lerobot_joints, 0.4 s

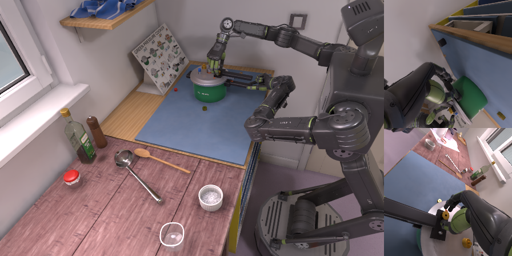R joints 89 41 -73 58 112 -83 -58, 589 -248 187, 0 0 -100, 25 97 0, 30, tips 15 24 124, 24 69 125, 7 69 125, -10 40 66, -21 39 60. L joints 62 -13 -90 95 1 -74 -19, 419 -254 114, 95 2 -30, 7 96 27, 23, tips 15 -27 124, 24 -64 125, 6 -67 125, -10 -43 56, -22 -42 51. Torso joints 446. Base. Camera 230 899 877, 32 -67 -67, -93 -37 -7
{"right_j1.pos": 88.5, "right_j2.pos": 40.6, "right_j3.pos": -73.1, "right_j4.pos": 58.2, "right_j5.pos": 111.7, "right_j6.pos": -82.9, "right_j7.pos": -57.8, "right_grip.pos": 31, "right_thumb_x.pos": 14.7, "right_thumb_y.pos": 24.1, "right_thumb_z.pos": 124.0, "right_index_x.pos": 23.9, "right_index_y.pos": 68.6, "right_index_z.pos": 124.9, "right_middle_x.pos": 6.6, "right_middle_y.pos": 68.7, "right_middle_z.pos": 124.7, "right_ring_x.pos": -9.8, "right_ring_y.pos": 40.1, "right_ring_z.pos": 66.2, "right_little_x.pos": -21.4, "right_little_y.pos": 38.8, "right_little_z.pos": 59.6, "left_j1.pos": 62.2, "left_j2.pos": -13.5, "left_j3.pos": -90.4, "left_j4.pos": 95.3, "left_j5.pos": 0.5, "left_j6.pos": -74.2, "left_j7.pos": -18.6, "left_grip.pos": 24, "left_thumb_x.pos": 14.9, "left_thumb_y.pos": -27.4, "left_thumb_z.pos": 124.2, "left_index_x.pos": 23.5, "left_index_y.pos": -63.8, "left_index_z.pos": 125.2, "left_middle_x.pos": 5.8, "left_middle_y.pos": -66.8, "left_middle_z.pos": 125.5, "left_ring_x.pos": -9.8, "left_ring_y.pos": -42.9, "left_ring_z.pos": 55.5, "left_little_x.pos": -22.0, "left_little_y.pos": -41.6, "left_little_z.pos": 50.6, "t1.pos": 445.6, "forward.pos": 0.0, "left.pos": 0.0, "turn_left.pos": 0.0}

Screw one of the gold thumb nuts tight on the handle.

{"right_j1.pos": 88.6, "right_j2.pos": 40.6, "right_j3.pos": -73.2, "right_j4.pos": 58.1, "right_j5.pos": 111.5, "right_j6.pos": -82.8, "right_j7.pos": -57.7, "right_grip.pos": 24, "right_thumb_x.pos": 14.7, "right_thumb_y.pos": 28.1, "right_thumb_z.pos": 124.0, "right_index_x.pos": 23.9, "right_index_y.pos": 65.6, "right_index_z.pos": 124.9, "right_middle_x.pos": 6.6, "right_middle_y.pos": 64.7, "right_middle_z.pos": 124.7, "right_ring_x.pos": -9.8, "right_ring_y.pos": 40.1, "right_ring_z.pos": 65.9, "right_little_x.pos": -21.2, "right_little_y.pos": 38.8, "right_little_z.pos": 59.7, "left_j1.pos": 62.2, "left_j2.pos": -13.5, "left_j3.pos": -90.3, "left_j4.pos": 95.4, "left_j5.pos": 0.5, "left_j6.pos": -74.3, "left_j7.pos": -18.6, "left_grip.pos": 8, "left_thumb_x.pos": 14.8, "left_thumb_y.pos": -38.3, "left_thumb_z.pos": 121.3, "left_index_x.pos": 22.5, "left_index_y.pos": -60.2, "left_index_z.pos": 124.2, "left_middle_x.pos": 5.7, "left_middle_y.pos": -57.0, "left_middle_z.pos": 122.2, "left_ring_x.pos": -9.9, "left_ring_y.pos": -43.1, "left_ring_z.pos": 55.3, "left_little_x.pos": -21.7, "left_little_y.pos": -41.6, "left_little_z.pos": 50.5, "t1.pos": 445.6, "forward.pos": 0.0, "left.pos": 0.0, "turn_left.pos": 0.0}
